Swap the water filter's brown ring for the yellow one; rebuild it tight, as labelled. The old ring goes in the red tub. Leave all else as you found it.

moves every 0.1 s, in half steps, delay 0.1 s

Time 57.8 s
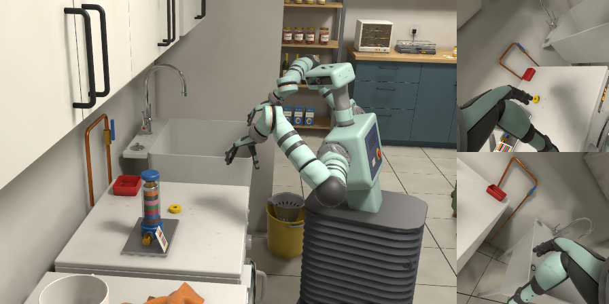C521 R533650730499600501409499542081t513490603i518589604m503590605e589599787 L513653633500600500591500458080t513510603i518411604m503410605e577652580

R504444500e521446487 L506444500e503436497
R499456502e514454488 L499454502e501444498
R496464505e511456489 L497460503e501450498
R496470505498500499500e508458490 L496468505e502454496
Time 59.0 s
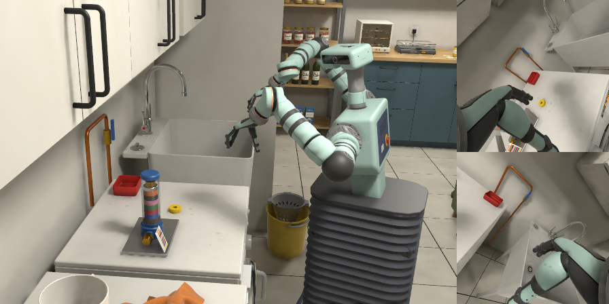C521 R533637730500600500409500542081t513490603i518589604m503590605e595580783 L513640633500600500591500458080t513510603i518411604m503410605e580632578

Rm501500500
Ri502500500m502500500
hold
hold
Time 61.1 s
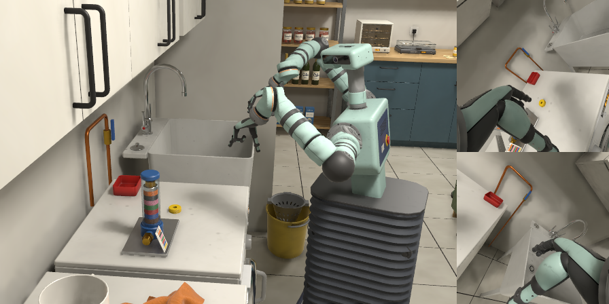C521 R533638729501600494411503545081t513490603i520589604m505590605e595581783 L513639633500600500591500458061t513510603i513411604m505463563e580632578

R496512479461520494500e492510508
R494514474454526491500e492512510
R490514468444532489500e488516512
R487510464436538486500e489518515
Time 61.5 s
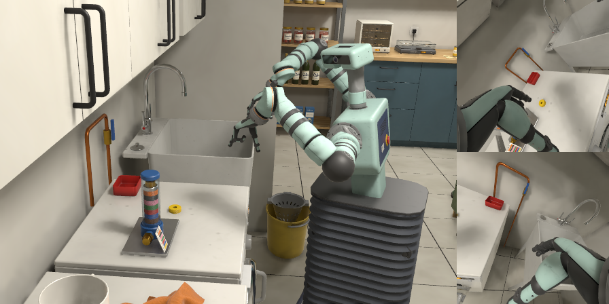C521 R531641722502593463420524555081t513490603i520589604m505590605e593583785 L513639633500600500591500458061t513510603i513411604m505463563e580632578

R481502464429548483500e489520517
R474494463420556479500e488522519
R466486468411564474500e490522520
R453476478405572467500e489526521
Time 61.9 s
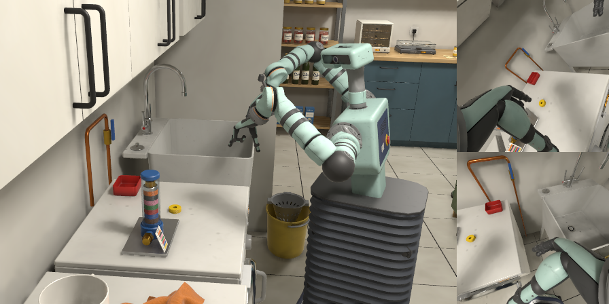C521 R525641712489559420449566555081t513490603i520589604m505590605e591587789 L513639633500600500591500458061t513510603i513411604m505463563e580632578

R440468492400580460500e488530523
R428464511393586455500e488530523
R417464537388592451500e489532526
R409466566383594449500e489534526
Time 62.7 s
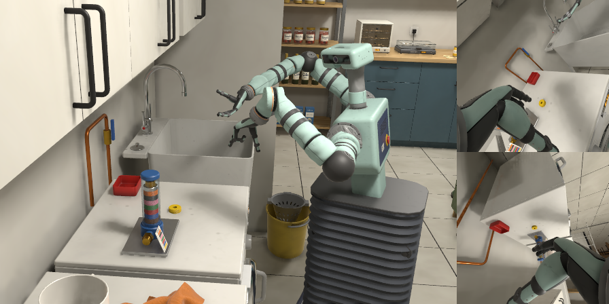C521 R486629737401487492500556417081t513490603i520589604m505590605e587601800 L513639633500600500591500458061t513510603i513411604m505463563e580632578

R443458578353580468500e484508482
R457442540348572475500e476500464
R469450526345568481500e478498460
R482466523348566484500e477498458
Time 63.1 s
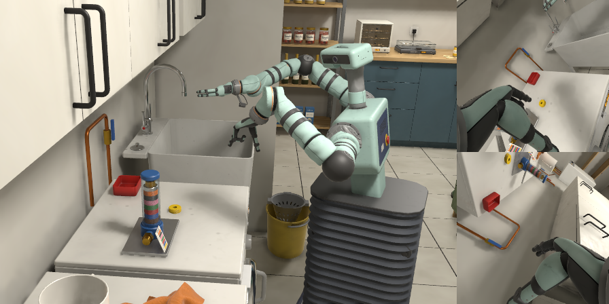C521 R475624754412528539454470417081t513490603i520589604m505590605e584601796 L513639633500600500591500458061t513510603i513411604m505463563e580632578

R493480523357566490500e478498458
R503498545378572492500e483500467
R516516581408578487500e490496476
R531530597432580482500e495498485
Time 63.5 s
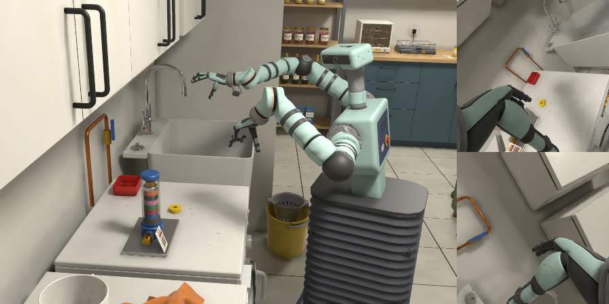C521 R473623761435572523428431512081t513490603i520589604m505590605e581601789 L513639633500600500591500458061t513510603i513411604m505463563e580632578

R544534592446576479500e498500490
R553534576453570478500e496500490
R559530560460564477500
R561526552469556476500
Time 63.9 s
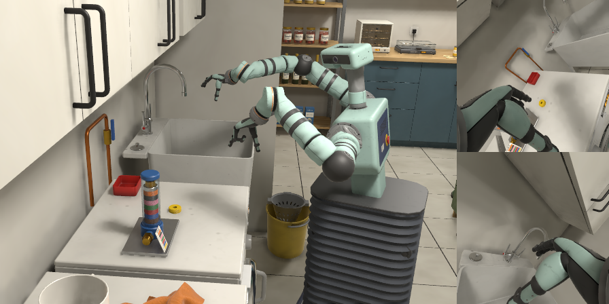C521 R482631780458589517447461575081t513490603i520589604m505590605e581600788 L513639633500600500591500458061t513510603i513411604m505463563e580632578

R562522548477548473500
R560516543481540473500
R555510534485532474500
R550506525486526477500
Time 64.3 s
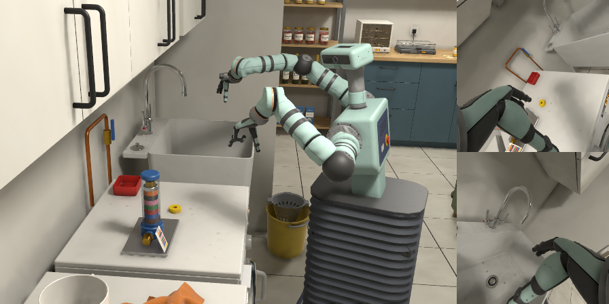C521 R497638791483598508477488597081t513490603i520589604m505590605e581599788 L513639633500600500591500458061t513510603i513411604m505463563e580632578

R542504520489520480500
R533500514492514484500
R525498508494510489500
R517498505497506492500
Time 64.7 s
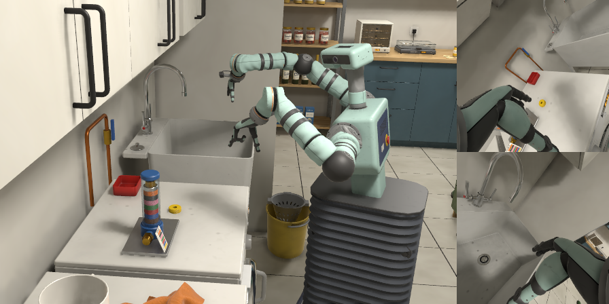C521 R505639794497600502490498599081t513490603i520589604m505590605e582599789 L513639633500600500591500458061t513510603i513411604m505463563e580632578

R511498505498504495500
hold
hold
hold
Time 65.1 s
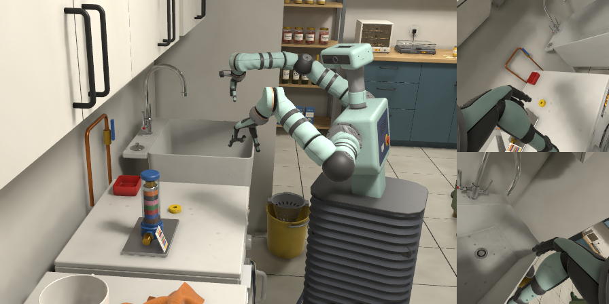C521 R506639795501600500492500600081t513490603i520589604m505590605e582599788 L513639633500600500591500458061t513510603i513411604m505463563e580632578

hold
R504496500
R506494500
R507494503
R506496502
hold
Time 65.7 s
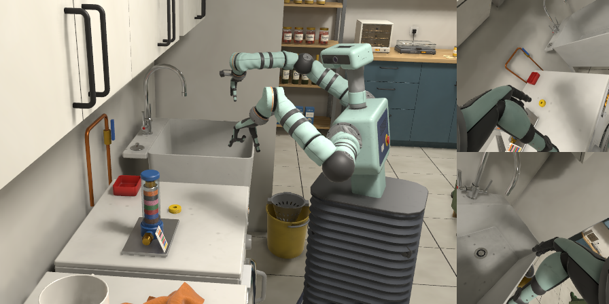C521 R507639795500600500492500600081t513490603i520589604m505590605e582599789 L513639633500600500591500458061t513510603i513411604m505463563e580632578

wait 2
B501505504
B502514511
L500500496 B504523518
B505531524
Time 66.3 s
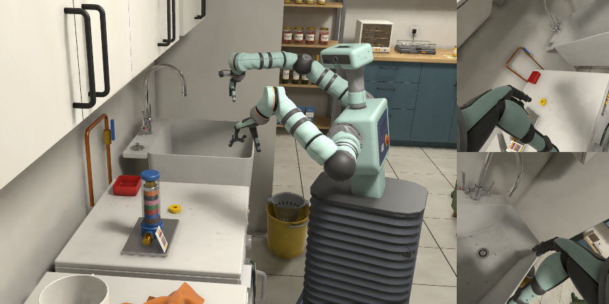C521 R505639792500600500491500600081t513490603i520589604m505590605e579599785 L513639630500600499591500459061t513510603i513411604m505463563e580632575

B506539530
B507547536
B507553541
B507558545
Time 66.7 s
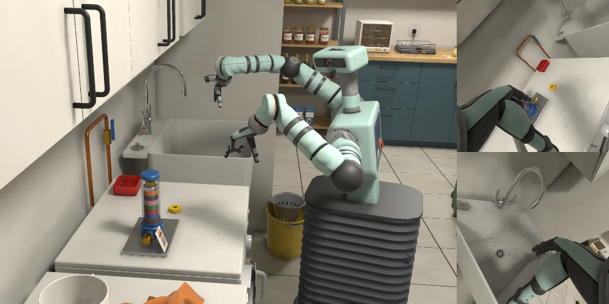C521 R484639760500600500480500598081t513490603i520589604m505590605e557599758 L510639600500600500595500469061t513510603i513411604m505463563e584632549

B508562548
B509565551
B509567552
B509568553
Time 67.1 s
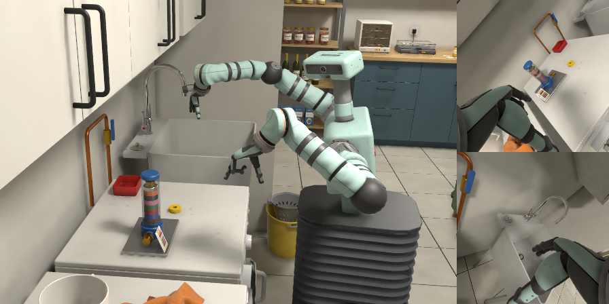C521 R463639711501600500466500594081t513490603i520589604m505590605e534598720 L512640557500600500599500484061t513510603i513411604m505463563e593632518

B508568553
B508565551
B508562548
B508558545
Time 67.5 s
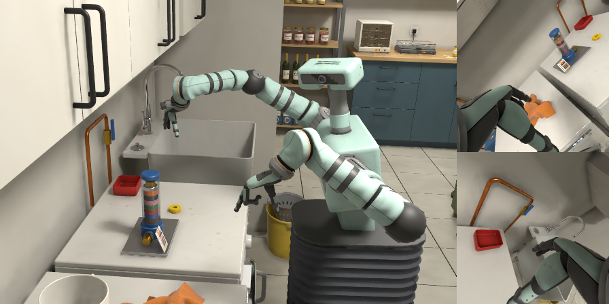C521 R448639657500600501451500587081t513490603i520589604m505590605e518598679 L521640513500600500600500499061t513510603i513411604m505463563e607632489

B507553541
B507547536
B506540531
B505531525
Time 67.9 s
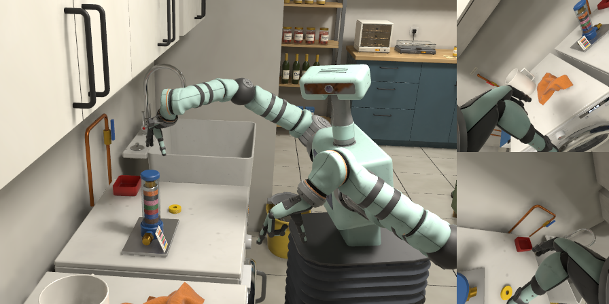C521 R442639615500600501441500581081t513490603i520589604m505590605e509598648 L533640481500600500599500512061t513510603i513411604m505463563e620632468

B503523518
B502514511
B501506505
hold
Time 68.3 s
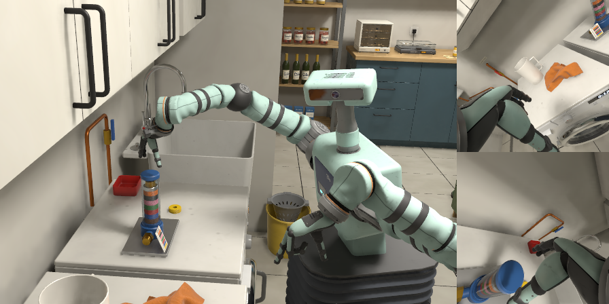C521 R442639599500600501437500578081t513490603i520589604m505590605e507598638 L539640469500600500599500516061t513510603i513411604m505463563e625632462

hold
hold
hold
hold
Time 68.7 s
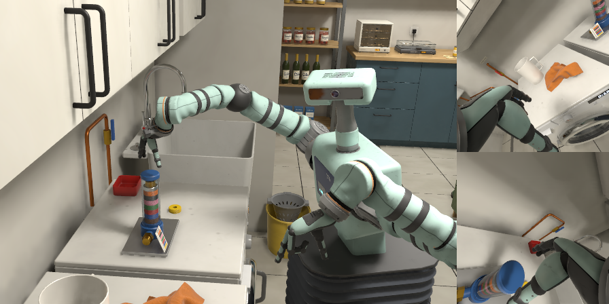C521 R442639600500600500437500578081t513490603i520589604m505590605e507599637 L539639470500600500599500516061t513510603i513411604m505463563e625632462

hold
hold
hold
R503502503500504500500t500505501i500492501m500494500
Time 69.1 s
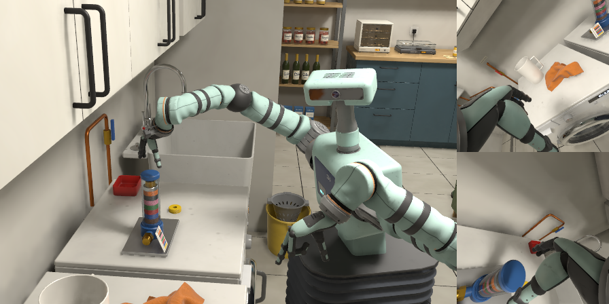C521 R442639599500600500437500578081t513490603i520589604m505590605e507599637 L539640469500600500599500516061t513510603i513411604m505463563e625632462

R502506501500510500500t500511501m500489500
R502512501500518500500t500508501m500490500
R502520501499526502500t500505500i500496500m500495500
R499524502499528502500t500503500
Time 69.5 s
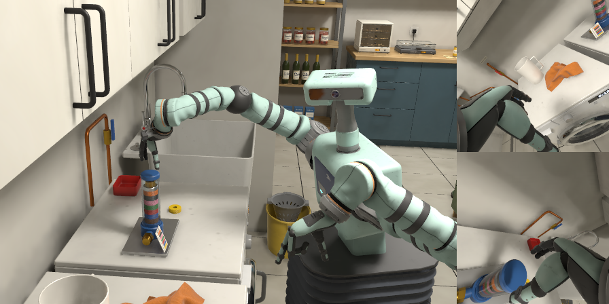C521 R442642599500600500446500584069t513499605i520581605m505579605e507601632 L539640469500600500599500516061t513510603i513411604m505463563e625632462

R499526502500526500500t500513501i500493501m500495500
R501528503500518500500t500504500i500498500m500498500
R503528503500508500500t500498500i500501500m500501500
R504520506500504500500t500494499m500502500
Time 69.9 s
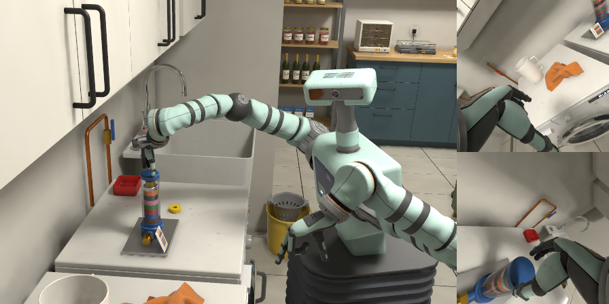C521 R441648598500600500460500592059t513504605i520576606m505576605e506605628 L539640469500600500599500516061t513510603i513411604m505463563e625632462

R502512505
hold
hold
Rt500504500i500499500m500497500
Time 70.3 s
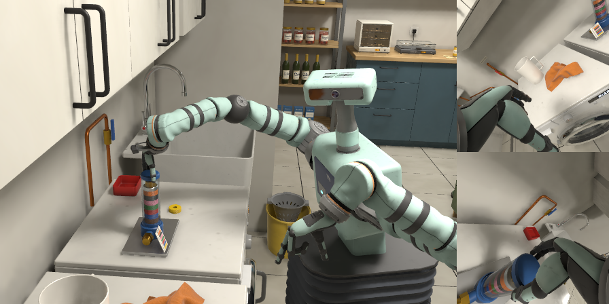C521 R441651599500600500461500592065t513500604i520578606m505578605e506605628 L539640469500600500599500516061t513510603i513411604m505463563e625632462

Rt500506500i500497500m500495500
Rt500506500i500497500m500495500
Rt500502500i500496500m500495500
Rt500501500i500496500m500495500
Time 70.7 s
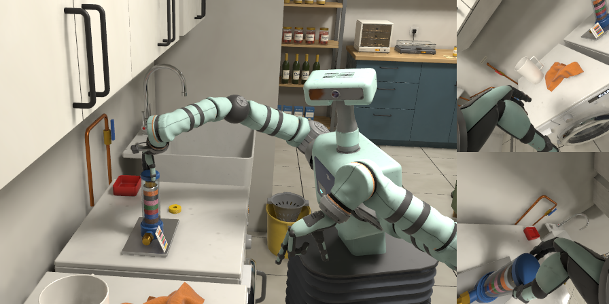C521 R441651599500600500461500592059t513504604i520576606m505574605e506605628 L539640469500600500599500516061t513510603i513411604m505463563e625632462

Rm500495500
Ri500496500m500495500
R503498503i500496500m501500500
Ri500496500m500501500
Ri500496500
Rt500512500m500494499
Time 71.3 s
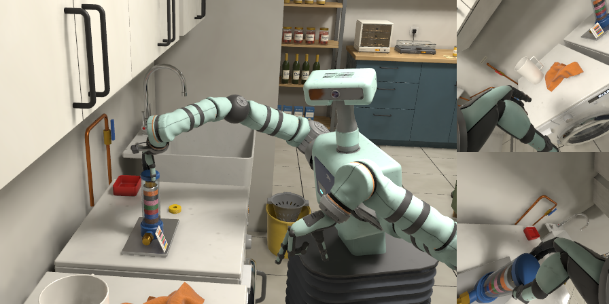C521 R441651599500600500461500592052t513504604i520570606m505569605e506605628 L539640469500600500599500516061t513510603i513411604m505463563e625632462

Rt501523499i499491499m500489498
Rt502531496i499487498m500486497
Ri499486498
Rt502530495m499485496
Ri499486498
hold
R503498503499494502500
R501498503499470502500
R501496503500444500500
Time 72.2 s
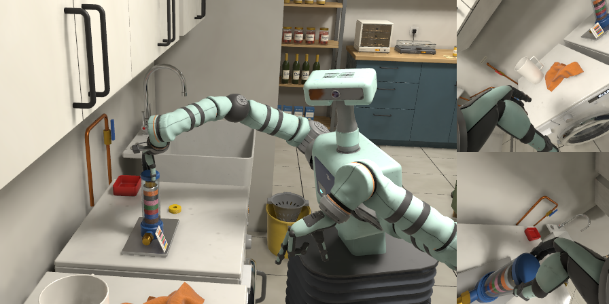C521 R441651599500600500457500590050t514506605i520569605m504568605e506605629 L539640469500600500599500516061t513510603i513411604m505463563e625632462

R501496503500430500500
R500496500500432500500t495529495i500485498m501487497
R501496498500456500500
R501496498
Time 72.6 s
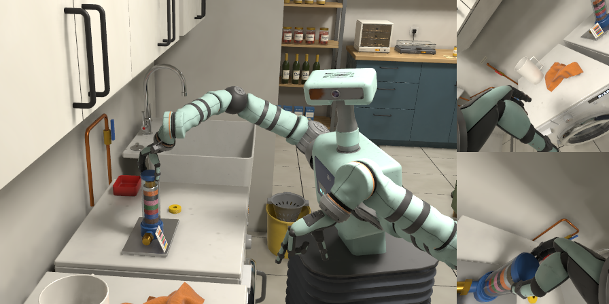C521 R441651599500600500420500560050t515506605i519569605m504568605e504603646 L539639470500600500599500516061t513510603i513411604m505463563e625632462

hold
hold
R504496502500456500500t500527495i499486498
R502496501500412500500t501525496i499487498m501487497
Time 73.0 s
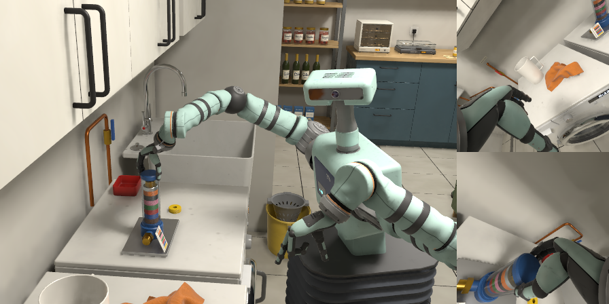C521 R441651598500600500417500555050t511507605i520569605m505569605e504603646 L539640469500600500599500516061t513510603i513411604m505463563e625632462

R504496502497398501500t501523497i499488499m501487497
R504496502497396501500t502522497i499489499m501488497
R504496500500396500500t502521498
R504496500500396500500t502520498i499489499
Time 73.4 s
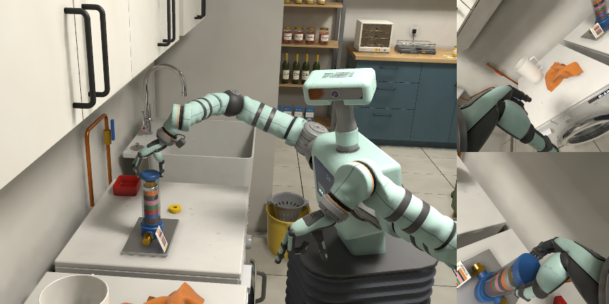C521 R441651598500600501404500472051t510506604i520570605m506570605e503613668 L539639470500600500599500516061t513510603i513411604m505463563e625632462

R506496500498398499500m500488498
R506496500498398499500t503520498i499490499
R506496502500396500500
R507496503500396500500t503519498m500489498
